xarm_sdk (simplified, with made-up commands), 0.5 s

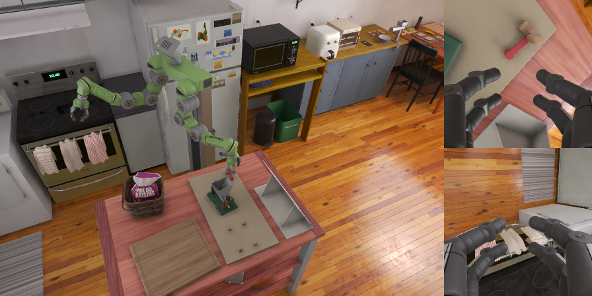R 678 -246 371, 43 -4 -90, 87 -24 43, 27, tips 18 -21 146, 18 21 147, -18 21 146, -18 -22 147. L -22 565 157, -21 -10 -97, -85 -46 23, 42, tips 18 29 147, 18 -29 147, -18 -29 147, -18 29 146. Base. Camera 868 1636 1666, -43 -58 -69, -81 59 1
right.set_servo_cartesian([677.8, -246.2, 371.5, 154.5, -4.1, 76.8])
right.set_gripper_position(179)
right.move_thumb(18.1, -21.4, 146.5)
right.move_index(18.4, 21.2, 146.5)
right.move_middle(-18.4, 21.0, 146.3)
right.move_ring(-18.4, -21.8, 146.9)
left.set_servo_cartesian([-22.4, 565.0, 157.3, 166.4, 0.7, -61.7])
left.set_gripper_position(286)
left.move_thumb(18.1, 29.2, 146.8)
left.move_index(18.4, -29.2, 146.8)
left.move_middle(-18.4, -28.8, 146.8)
left.move_ring(-18.4, 28.6, 146.4)
base.move(0.0, 0.0, 0.0)

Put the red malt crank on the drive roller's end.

right.set_servo_cartesian([677.3, -246.4, 371.5, 154.5, -4.1, 76.8])
left.set_servo_cartesian([-27.4, 537.4, 163.2, 168.4, -6.0, -96.5])
left.move_thumb(18.1, 29.9, 146.7)
left.move_index(18.4, -29.3, 146.8)
left.move_middle(-18.4, -28.8, 146.9)
left.move_ring(-18.4, 28.7, 146.4)
base.move(-0.1, 0.1, 0.0)
